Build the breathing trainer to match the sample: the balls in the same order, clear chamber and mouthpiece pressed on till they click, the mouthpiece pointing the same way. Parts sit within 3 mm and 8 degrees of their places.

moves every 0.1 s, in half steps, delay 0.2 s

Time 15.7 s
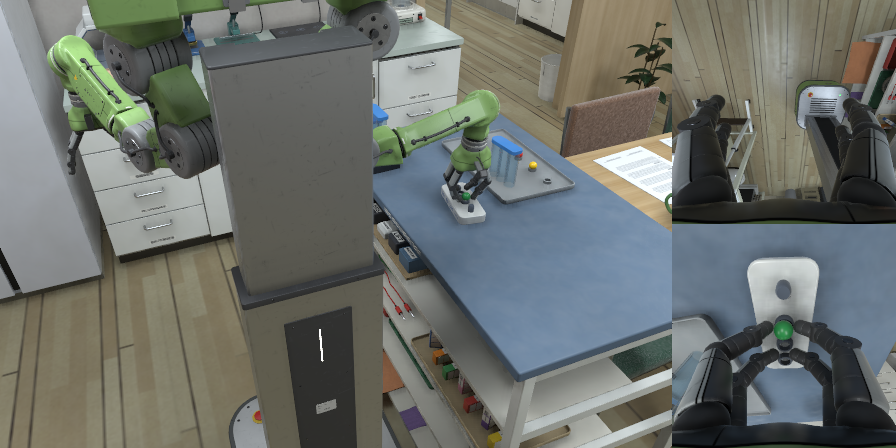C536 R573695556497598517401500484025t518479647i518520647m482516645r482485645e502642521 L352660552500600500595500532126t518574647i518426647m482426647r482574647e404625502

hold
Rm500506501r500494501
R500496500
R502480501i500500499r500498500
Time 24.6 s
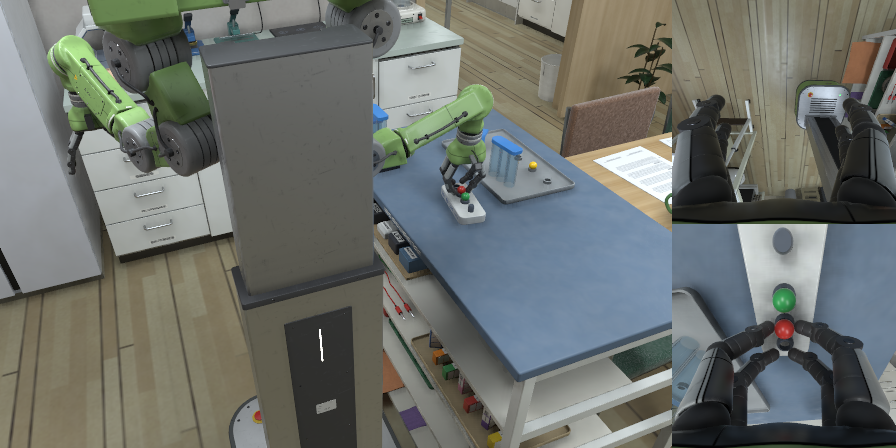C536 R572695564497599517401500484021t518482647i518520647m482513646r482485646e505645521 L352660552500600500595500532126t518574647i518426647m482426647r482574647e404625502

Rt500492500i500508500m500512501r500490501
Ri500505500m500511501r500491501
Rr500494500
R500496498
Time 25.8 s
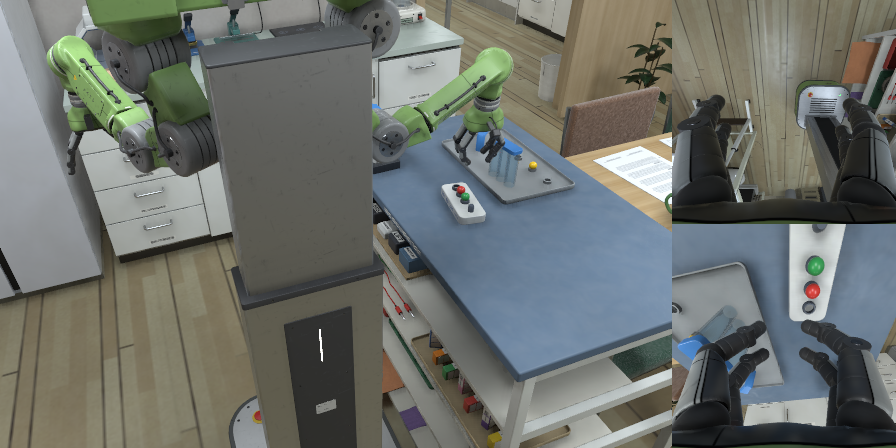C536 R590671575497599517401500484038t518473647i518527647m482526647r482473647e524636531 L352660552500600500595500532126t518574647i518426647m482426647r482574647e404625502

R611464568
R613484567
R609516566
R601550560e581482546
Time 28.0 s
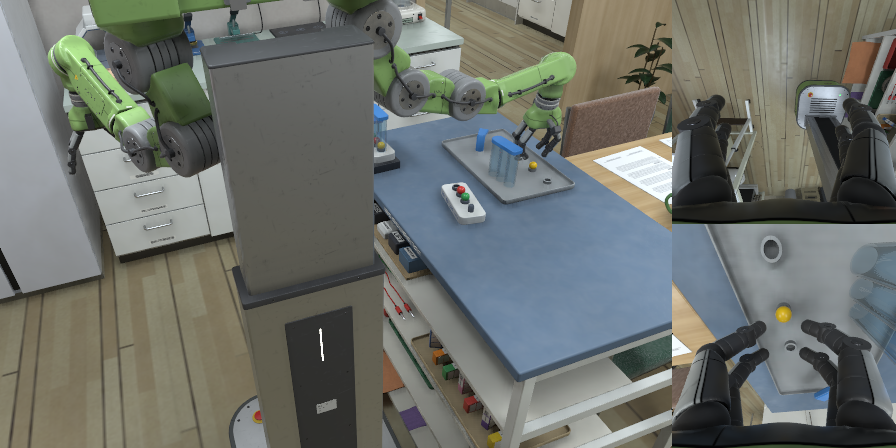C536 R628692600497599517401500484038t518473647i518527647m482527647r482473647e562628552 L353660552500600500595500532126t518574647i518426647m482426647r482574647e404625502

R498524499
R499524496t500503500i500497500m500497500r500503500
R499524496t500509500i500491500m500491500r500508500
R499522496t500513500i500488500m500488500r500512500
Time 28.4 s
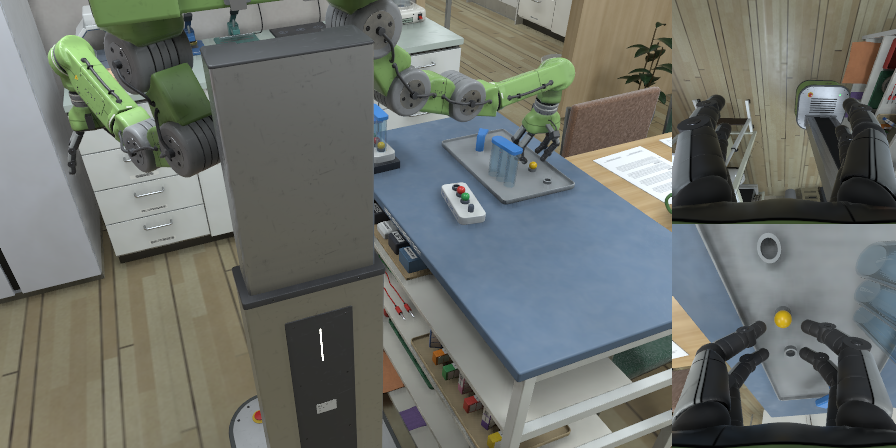C536 R628697600497599517401500484035t518475647i518526647m482525647r482474647e563629552 L353660552500600500595500532126t518574647i518426647m482426647r482574647e404625502

R498512499t500512500i500488500m500488500r500512500
Rt500503499i500495499m500495499r500504499
Rt500502498i500497498r500501499
hold
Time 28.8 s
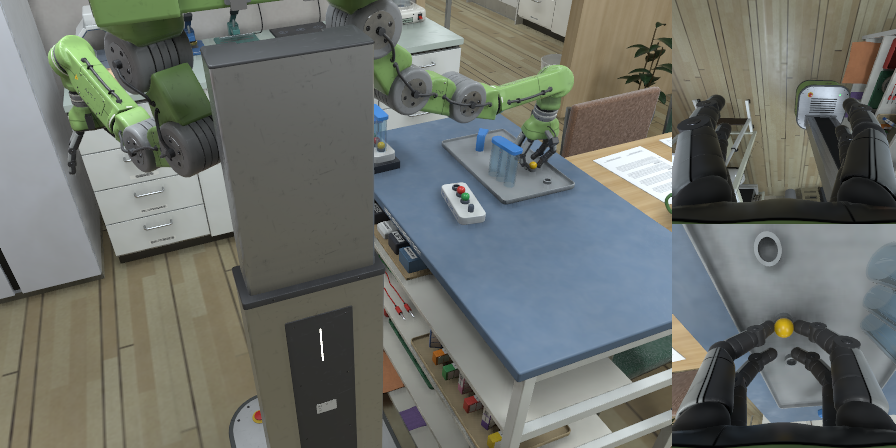C536 R628699600497599517401500484019t518483648i518518648m482514647r482485647e563629552 L353660552500600500595500532126t518574647i518426647m482426647r482574647e404625502

R500494498i500498499
R499478496
R497458497
R493436496
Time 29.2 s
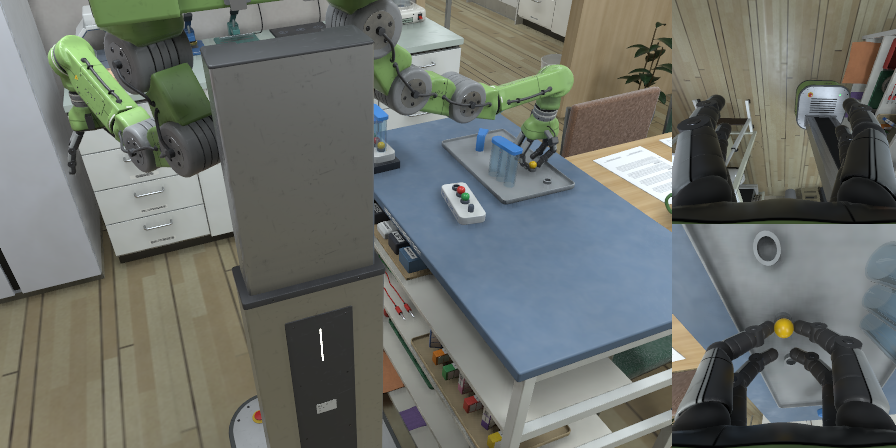C536 R628698600497599517401500484019t518483646i518518647m482514646r482485646e562629552 L353660552500600500595500532126t518574647i518426647m482426647r482574647e404625502

R488416493
R478410487
R469414481
R455422476500500502500
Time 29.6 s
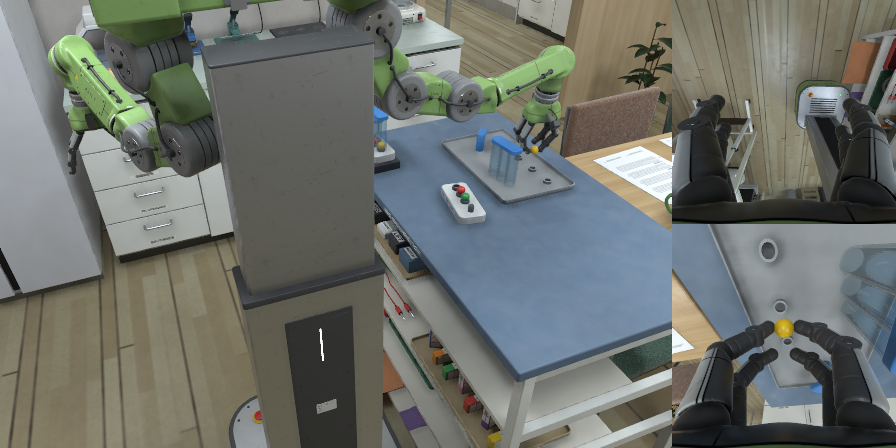C536 R625680598498598517401501484019t518483646i518518647m482514646r482485646e560628551 L353660552500600500595500532126t518574647i518426647m482426647r482574647e404625502

R444432472
R432446467
R425458463
R418474460
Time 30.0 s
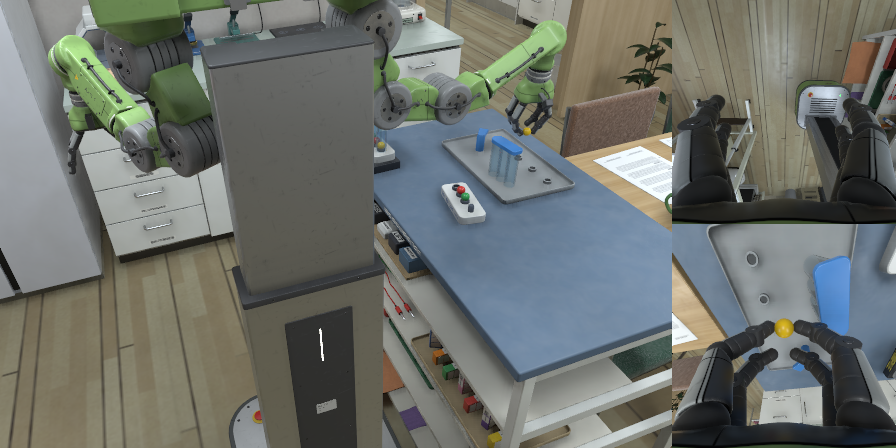C536 R615668593498598518401501484019t518483646i518518647m482514646r482485646e551628546 L353660552500600500595500532126t518574647i518426647m482426647r482574647e404625502

R416488459
R416502459
R416512461
R418522460
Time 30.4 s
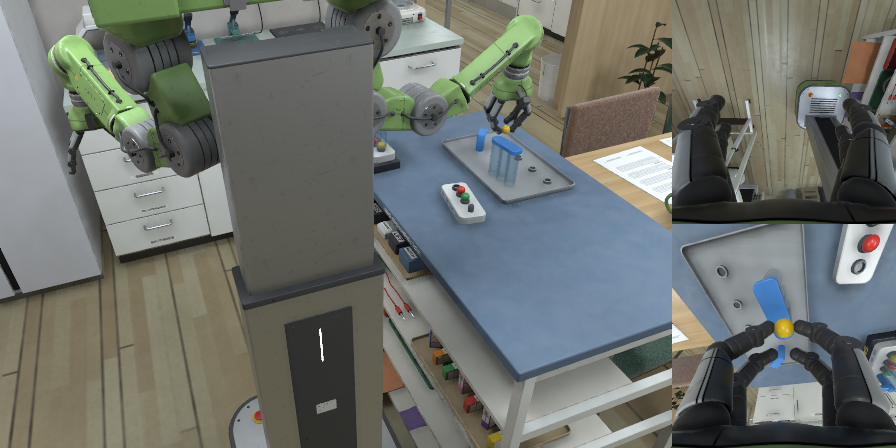C536 R597665585499598518401501484019t518483646i518518647m482514646r482485646e536631538 L352660552500600500595500532126t518574647i518426647m482426647r482574647e404625502

R421532462
R425542463
R430552466
R439560470e438524464
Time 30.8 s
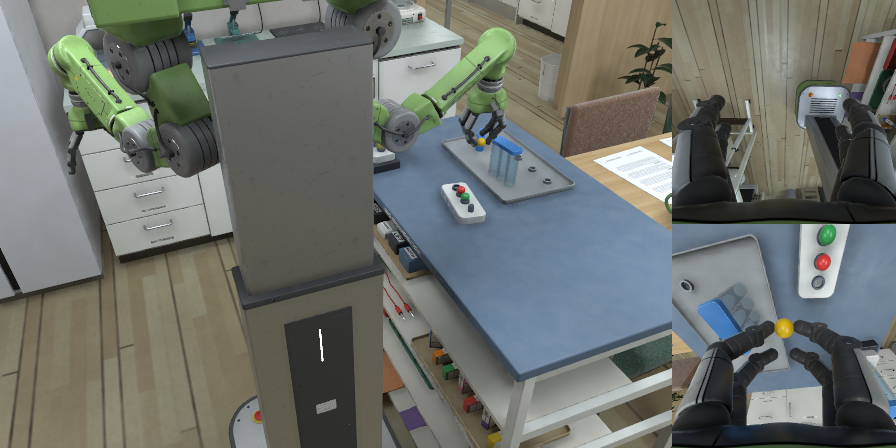C536 R581671577498598518401501484019t518483646i518518647m482514646r482485646e520637530 L352660552500600500595500532126t518574647i518426647m482426647r482574647e404625502

R453562476
R471552484
R486536493
R495522497
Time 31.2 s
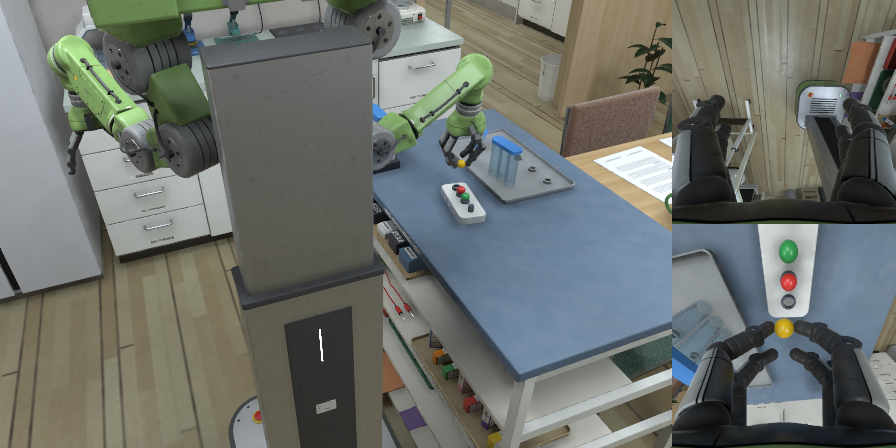C536 R571683572497598517401500484019t518483646i518518647m482514646r482485646e509642523 L352660552500600500595500532126t518574647i518426647m482426647r482574647e404625502

R500514498
hold
R500502498
hold
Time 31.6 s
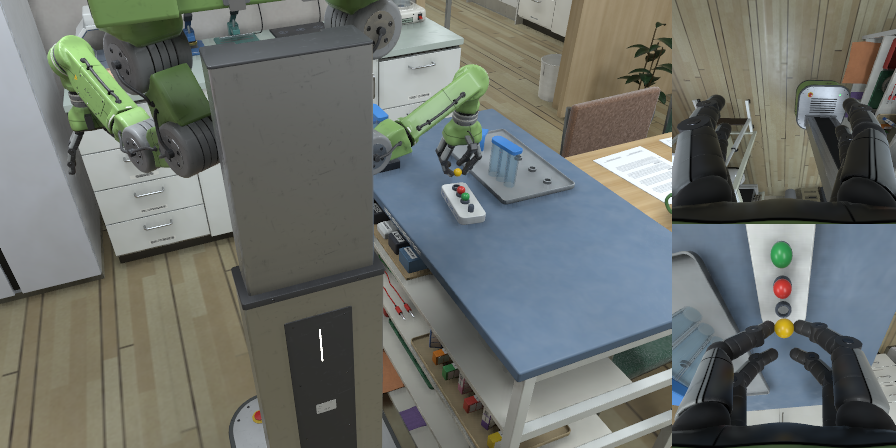C536 R570687572497598517401500484019t518483646i518518647m482514646r482485646e508644523 L352660552500600500595500532126t518574647i518426647m482426647r482574647e404625502

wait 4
R502502500
hold
hold
hold
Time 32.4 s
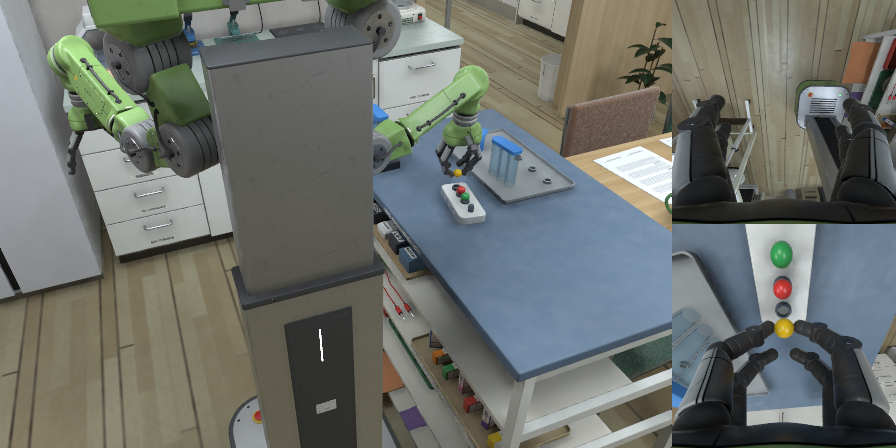C536 R570687572497598517401500484019t518483646i518518647m482514646r482485646e508644523 L352660552500600500595500532126t518574647i518426647m482426647r482574647e404625502

R501512498
R501528498
R501534498
R501530498t500501500
R501522498i500499500
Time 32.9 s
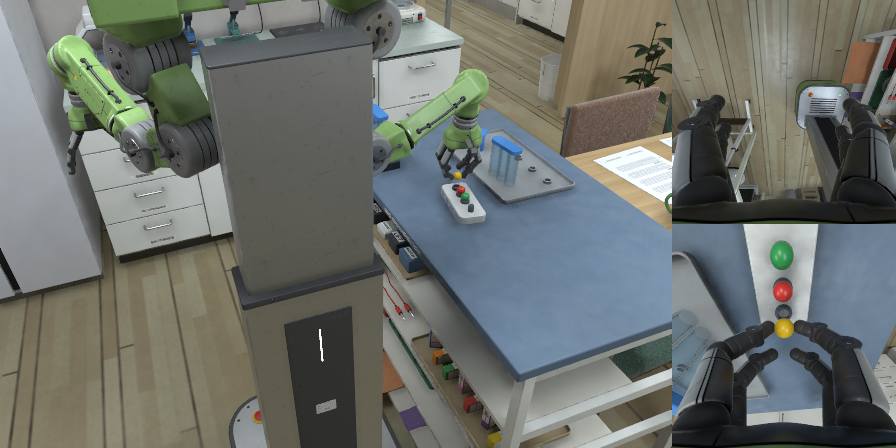C536 R570692572497598517401500484019t518483646i518518647m482514646r482485646e508645522 L352660552500600500595500532126t518574647i518426647m482426647r482574647e404625502

R500512500t500499500i500501500
Rt500499500i500502500m500502500r500498500
Rt500498500i500502500m500503500r500497500
Rt500497500i500503500m500504500r500496500
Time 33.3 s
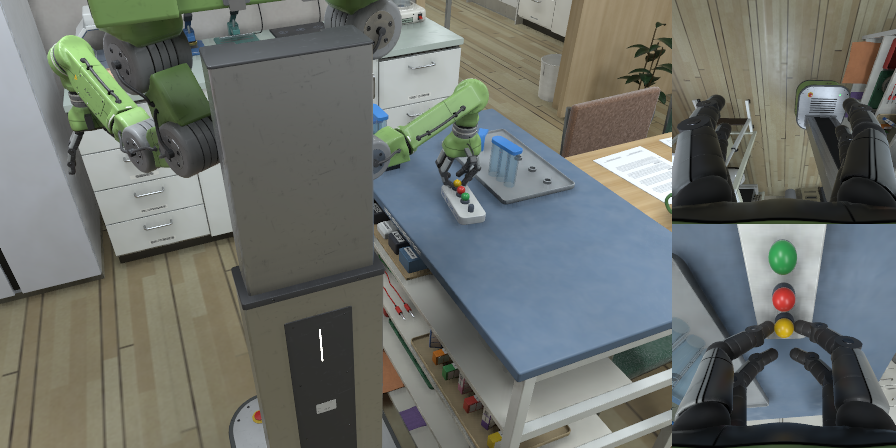C536 R570695572497598517401500484021t518482647i518519647m482514646r482485646e507646522 L352660552500600500595500532126t518574647i518426647m482426647r482574647e404625502

Rt500493500i500506500m500509501r500492501
R501500498t500493500i500506500m500510501r500492501
Rr500493501
Rm500504500r500496500
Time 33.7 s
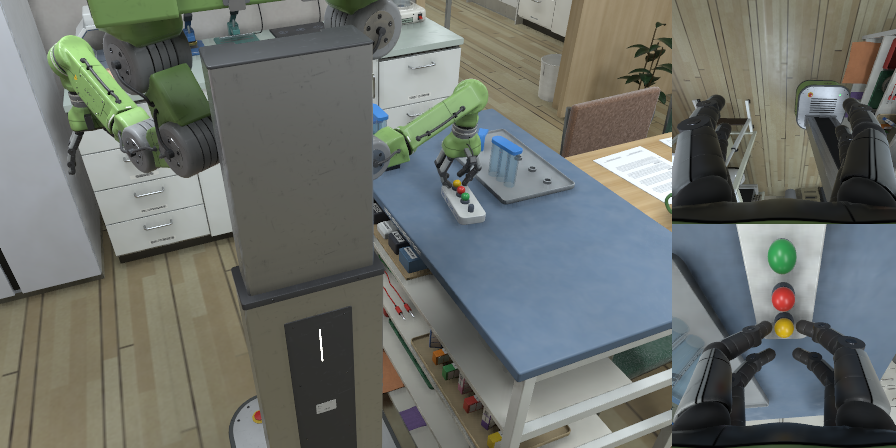C536 R570695572497598517401500484033t518476647i518525647m482523647r482477647e507646522 L352660552500600500595500532126t518574647i518426647m482426647r482574647e404625502

R500496500
R500478502
R502460510498502500500
R509450545496510499500
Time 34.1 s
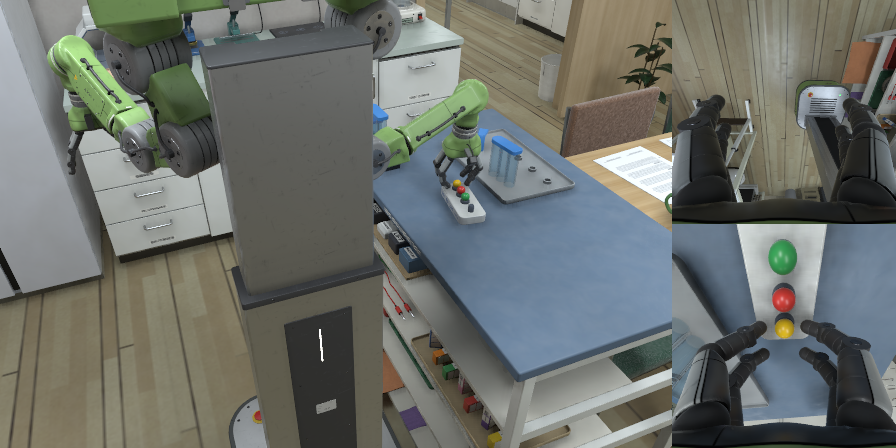C536 R570694572497598517401500484037t518474647i518527647m482527647r482473647e508646522 L352660552500600500595500532126t518574647i518426647m482426647r482574647e404625502

R516450585492520500500
R527458613490526500500
R537470625488528501500
R547480626488530501500
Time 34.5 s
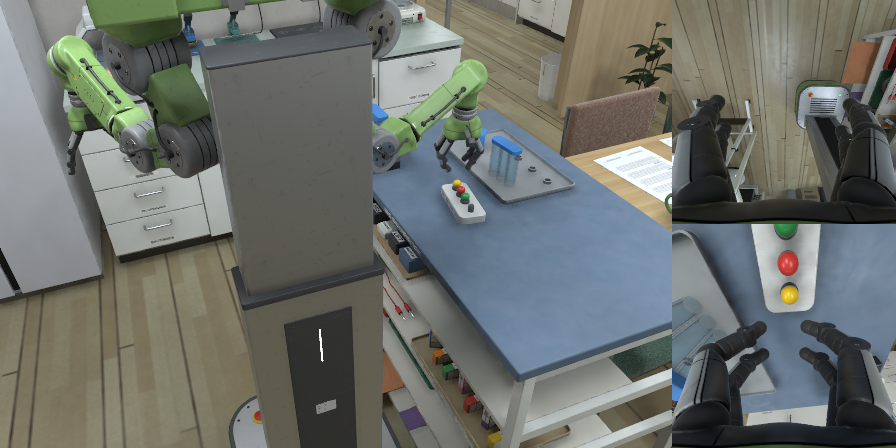C536 R573684584499599513400500494037t518474647i518527647m482527647r482473647e519643532 L352660552500600500595500532126t518574647i518426647m482426647r482574647e404625502

R556486622488532501500
R564492612488530501500
R568498603490528500500
R569504590492526500500
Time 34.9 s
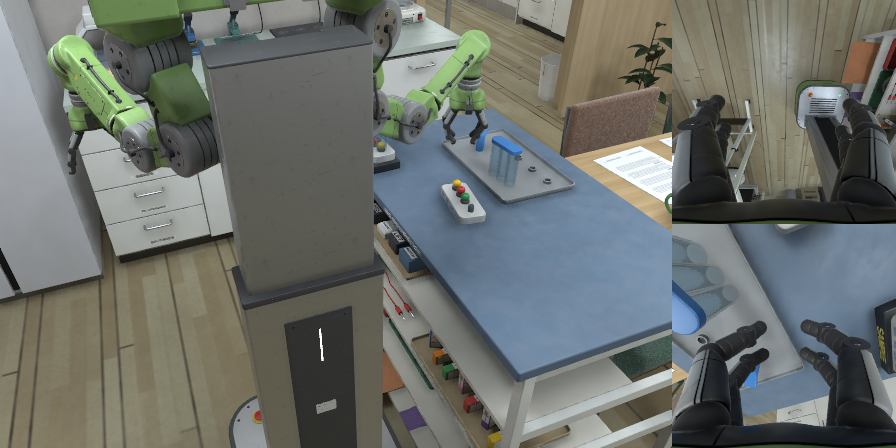C536 R585681614499600501402499519037t518474647i518527647m482527647r482473647e537635556 L353660552500600500595500532126t518574647i518426647m482426647r482574647e404625502

R568510576494524499500
R554512553496518501500
R534514531500512500500
R517514512
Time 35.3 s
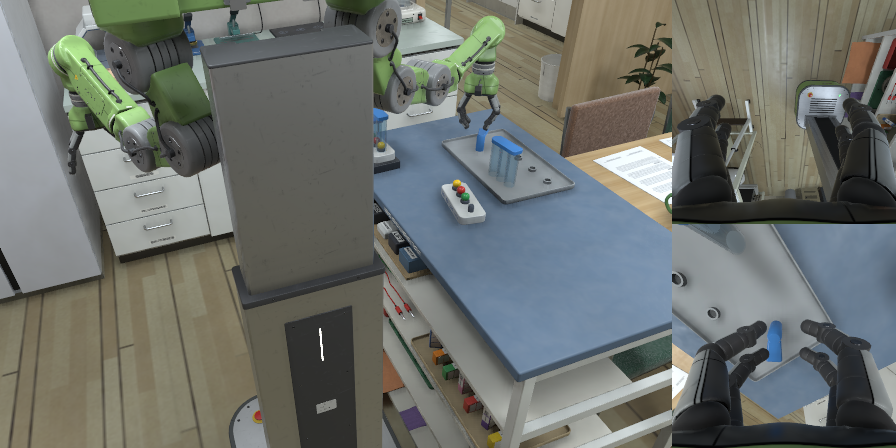C536 R598683631497600493406500535037t518474647i518527647m482527647r482473647e551621575 L353660552500600500595500532126t518574647i518426647m482426647r482574647e404625502

R507510502
R503506497
hold
R500500498
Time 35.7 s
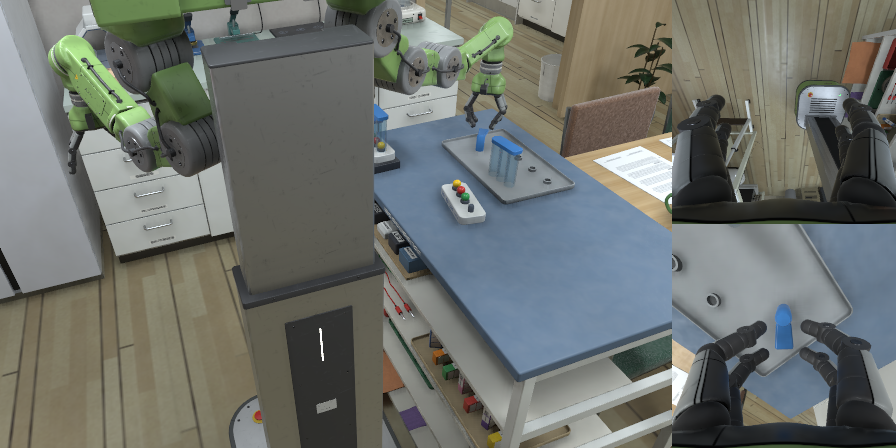C536 R601685633497600494407500537037t518474647i518527647m482527647r482473647e554619577 L352660552500600500595500532126t518574647i518426647m482426647r482574647e404625502

hold
hold
hold
R499496496
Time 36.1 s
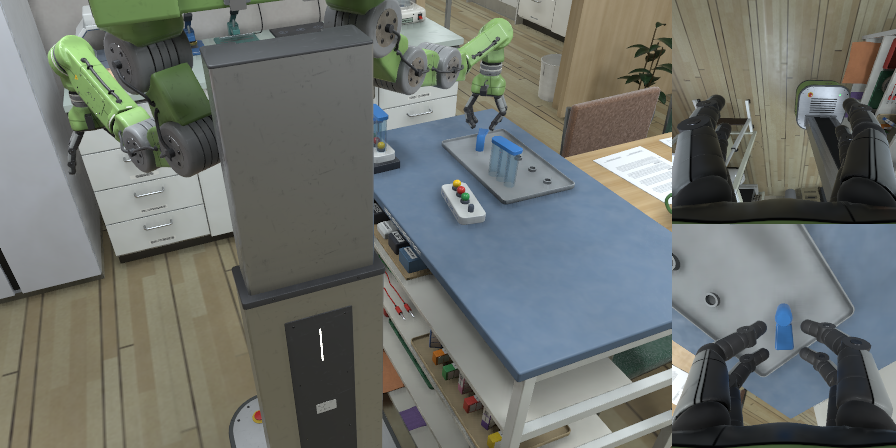C536 R601686633497600494407500537037t518474647i518527647m482527647r482473647e553620577 L353660552500600500595500532126t518574647i518426647m482426647r482574647e404625502

R499496494
hold
hold
R498496499
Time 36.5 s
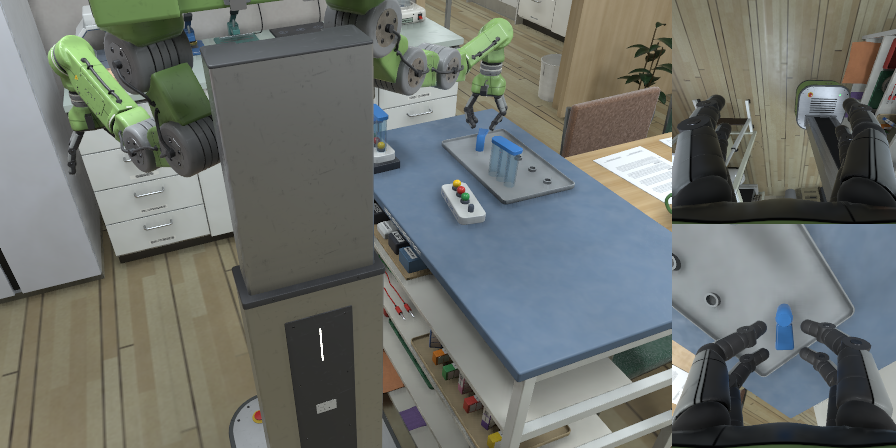C536 R601685633497600494407500537037t518474647i518527647m482527647r482473647e553620576 L353660552500600500595500532126t518574647i518426647m482426647r482574647e404625502

hold
R498500499
R499510496
R499520496500502500500
R499524496
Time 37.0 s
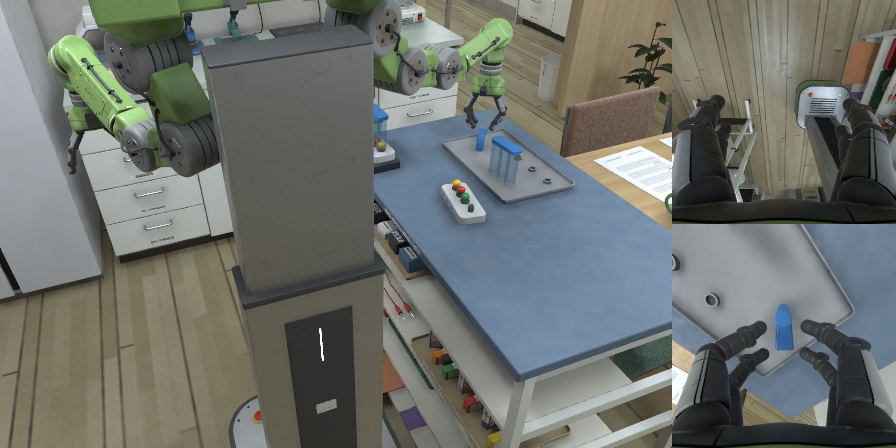C536 R601686633497600494407500537037t518474647i518527647m482527647r482473647e553620577 L353660552500600500595500532126t518574647i518426647m482426647r482574647e404625502

R498526499t500504500i500495500m500496500r500504500
R498522499t500505500i500494500m500495500r500505500
R497518497t500505500i500494500m500495500r500505500
R499510496t500505500i500494500m500495500r500505500
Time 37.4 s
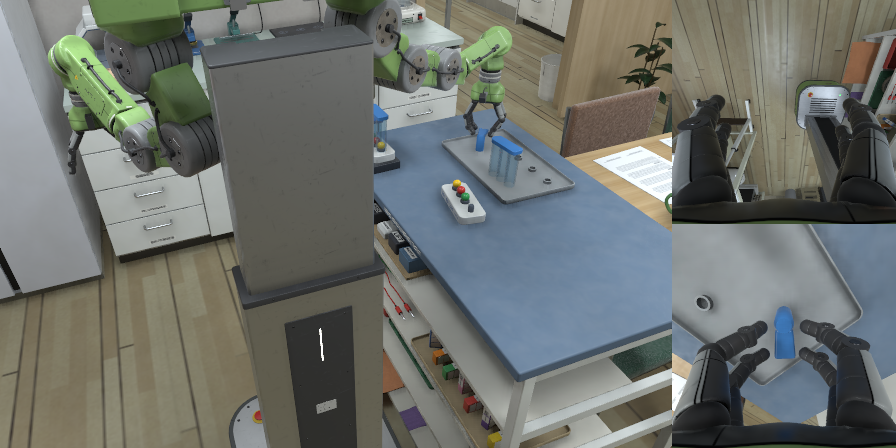C536 R601692633497600494408500538030t518477647i518523647m482524647r482476647e554621577 L353660552500600500595500532126t518574647i518426647m482426647r482574647e404625502

Rt500505500i500494500m500495500r500505500
Rt500505500i500494500m500495500r500505500
Rt500502499i500497499m500497499r500503499
R498492499t500505498i500492497m500492497r500508497
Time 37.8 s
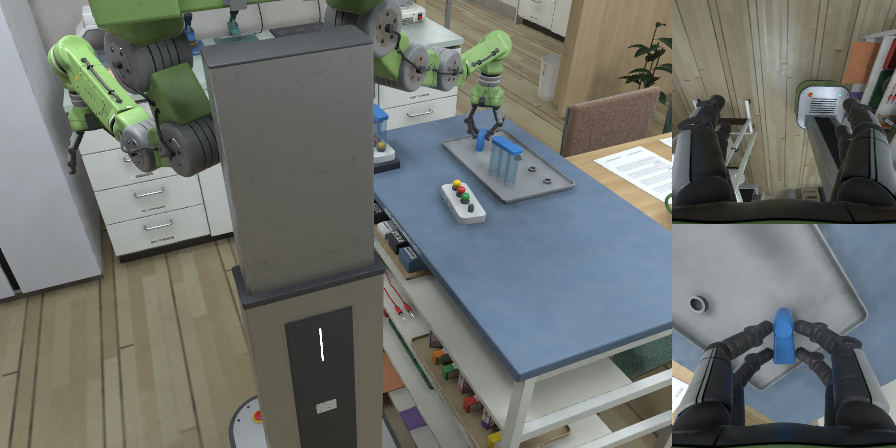C536 R601694633497600494408500538021t518482647i518519648m482520647r482480647e554621577 L353660552500600500595500532126t518574647i518426647m482426647r482574647e404625502

R498472499t500506497i500490495m500490496r500509496
R493452487500492500500i500491497m500491497r500509497
R475438455500470500500
R454438423502448500500
R442448399502432500500
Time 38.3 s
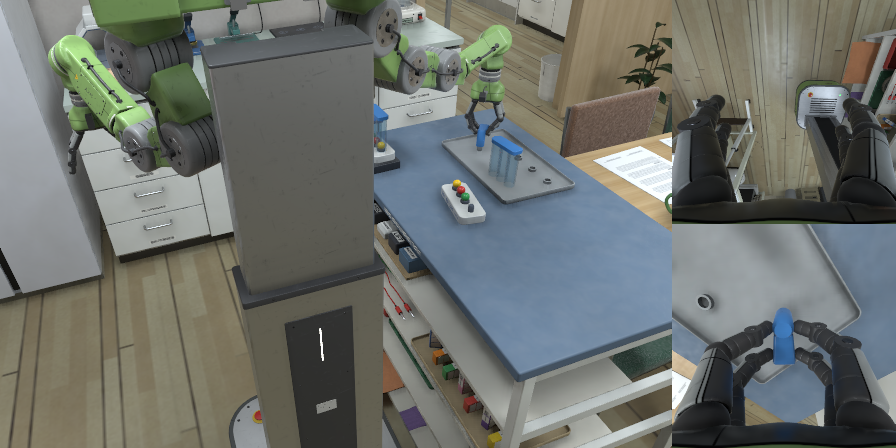C536 R600687631498600494406500533020t518482646i518518647m482519646r482480646e551624573 L353660552500600500595500532126t518574647i518426647m482426647r482574647e404625502

R439462385500422500500
R439474377499416502500
R445480374499414502500
R450484370497414503500
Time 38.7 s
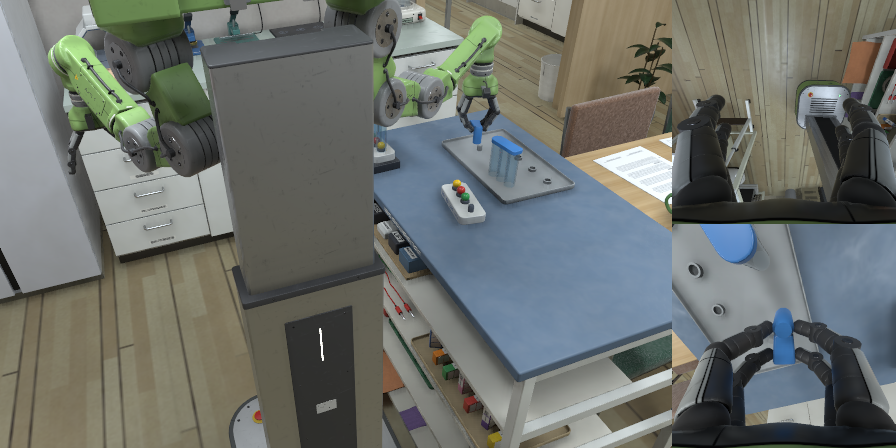C536 R587676607502600497403502476020t518482646i518518647m482519646r482480646e535632553 L352660552500600500595500532126t518574647i518426647m482426647r482574647e404625502

R453488367497412503500
R459492366497412505500
R465496364497412505500e426498423
R471502363497412503500e427512437
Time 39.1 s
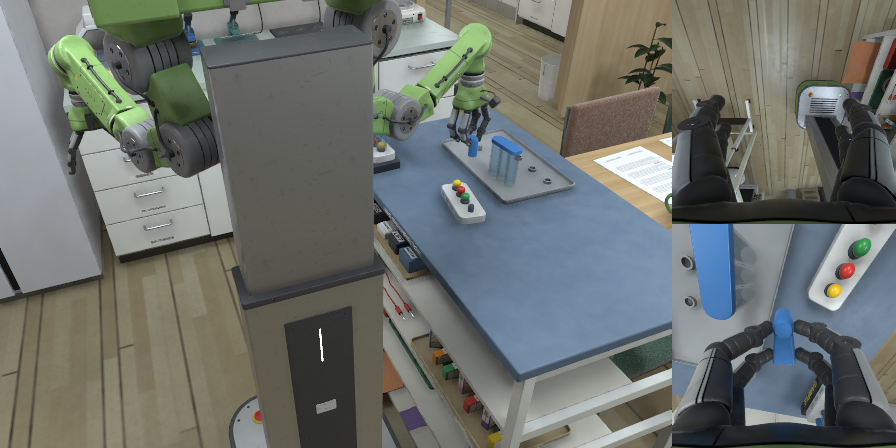C536 R578674583503600499430502428020t518482646i518518647m482519646r482480646e519631532 L352660552500600500595500532126t518574647i518426647m482426647r482574647e404625502

R475510364497414503500e429512452
R480518375497422505500e437506468 Le500498500
R486526392497434505500e449504484
R492528426497454503500
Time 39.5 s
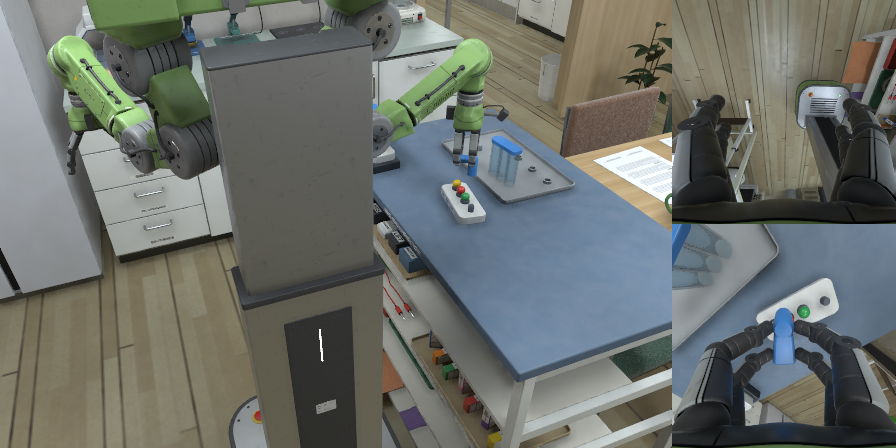C536 R572675552502600501492501400020t518482646i518518647m482519646r482480646e504633521 L352660552500600500595500532126t518574647i518426647m482426647r482574647e404625502

R498526457496474501500
R500520482498488500500
R500512492
R501506498
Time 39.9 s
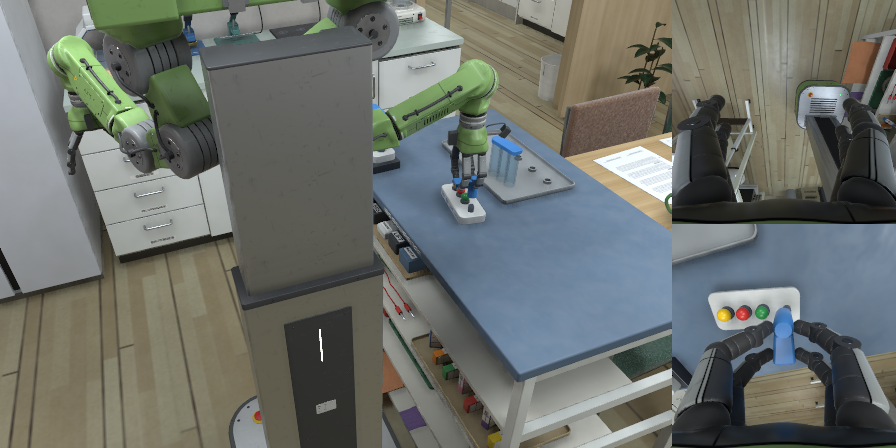C536 R570680541501600500515500401020t518482646i518518647m482519646r482480646e498634520 L352660552500600500595500532126t518574647i518426647m482426647r482574647e404625502

R501502498498500500500
hold
hold
R500500500
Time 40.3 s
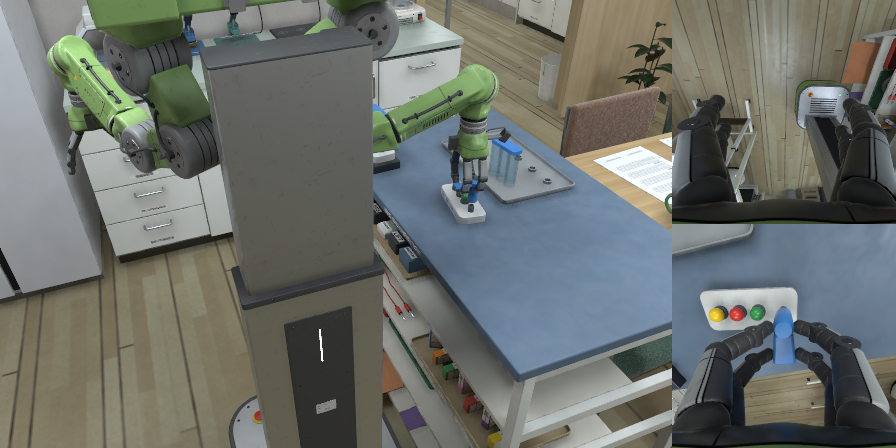C536 R571681541500600499516499401020t518482646i518518647m482519646r482480646e499634520 L352660552500600500595500532126t518574647i518426647m482426647r482574647e404625502

hold
R500504500t500514495i500479491m500479492r500521492
R501512498502498500500t500525488i500464480m500464481r500536481
R501516498t500532482i500456470m500455471r500545471
R500518498i500456470
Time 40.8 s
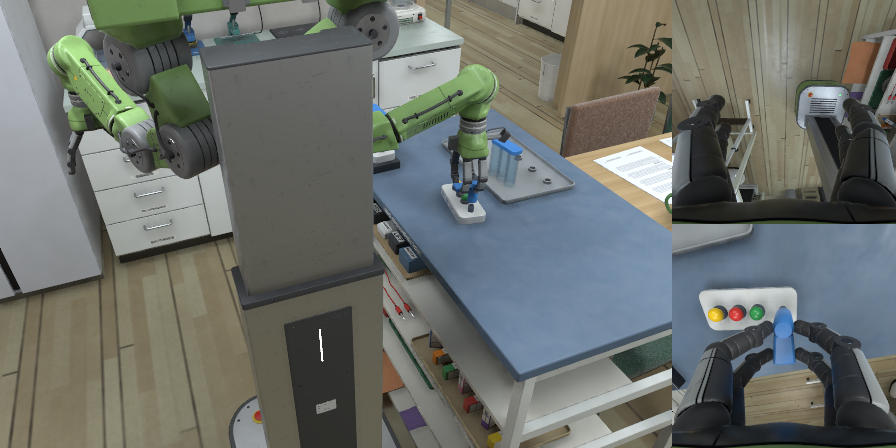C536 R571682541500600500516500401018t518483646i518517646m482519646r482481646e498635520 L352660552500600500595500532126t518574647i518426647m482426647r482574647e404625502

R500520500
R502520500m500456471
R501518498
R500520498
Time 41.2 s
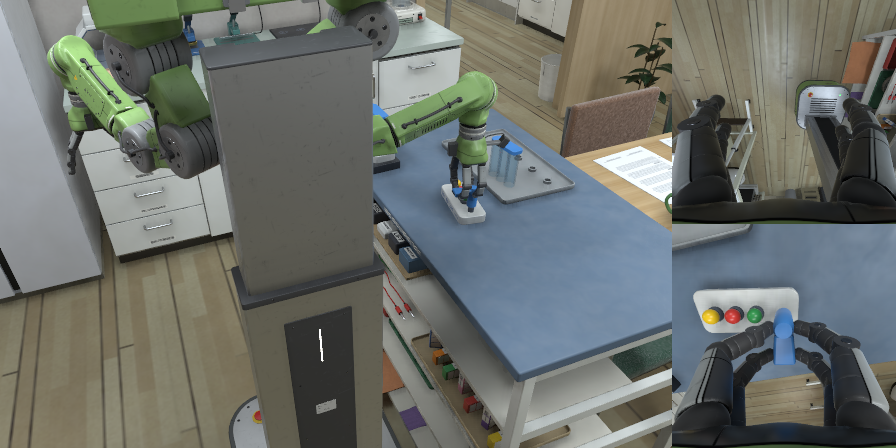C536 R571686541500600500516500401017t518483646i518516646m482518646r482482646e498637520 L352660552500600500595500532126t518574647i518426647m482426647r482574647e404625502

R500524498
R502522500
R501520498
R502516500
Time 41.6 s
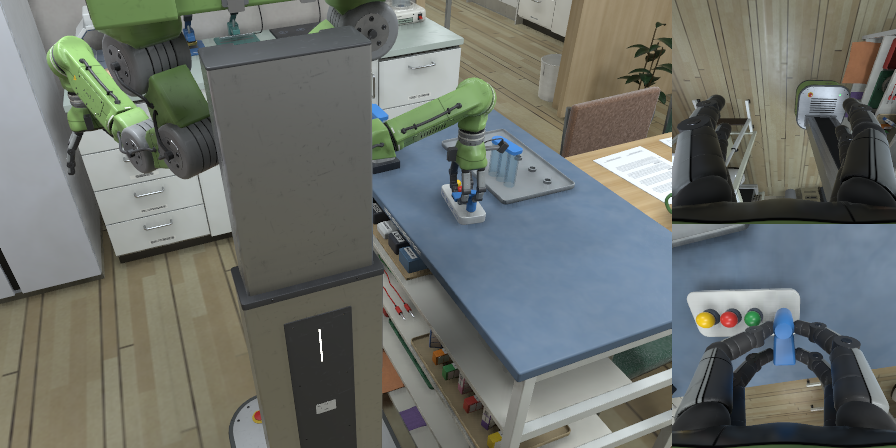C536 R570688541501600500516500401017t518484645i518516646m482518646r482482646e497638520 L352660552500600500595500532126t518574647i518426647m482426647r482574647e404625502

hold
R501512498
Rt500529484i500458473m500457474r500542474
R502508500t500515494i500477490m500477491r500523491
R502502500t501500500i500499500m500499500r500501500
R501500498t500499500i500501500m500501500r500499500
